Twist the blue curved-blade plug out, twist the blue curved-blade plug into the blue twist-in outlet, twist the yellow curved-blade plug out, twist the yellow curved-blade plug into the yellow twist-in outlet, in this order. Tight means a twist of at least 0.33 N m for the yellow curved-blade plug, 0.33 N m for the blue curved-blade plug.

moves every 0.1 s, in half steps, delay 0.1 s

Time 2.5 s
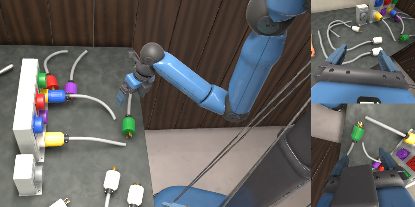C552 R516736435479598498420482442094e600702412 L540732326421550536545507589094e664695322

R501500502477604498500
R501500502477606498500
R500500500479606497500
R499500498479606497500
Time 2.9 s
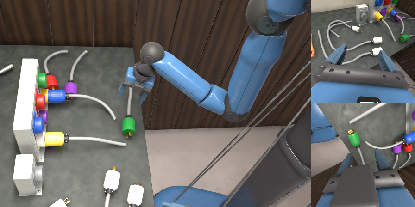C552 R516736435479598497404480520068e600702412 L540732326421550536545507589094e664695322

R499500498479608497500
R500502496479602499500
R496512482486568498500
R492526464492536497500
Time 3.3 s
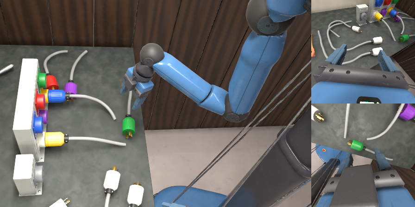C552 R515736434479598498444490582068e600702412 L540732326421550536545507589094e664695322

R493544443496526500500
R500556429495528503500
R508562423493530503500
R514564423492532506500
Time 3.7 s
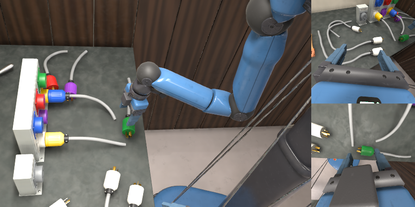C552 R515746421479598499464494593068e604701413 L540732326421550536545507589094e664695322

R516564426493532508500
R516564431492530506500
R515566442492526506500
R513564456492522506500
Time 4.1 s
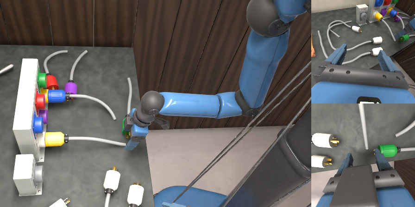C552 R518761405475597499487497599068e611700418 L540732326421550536545507589094e664695322

R509554481495512504500
R503540501498504501500
R500524509
R499512507
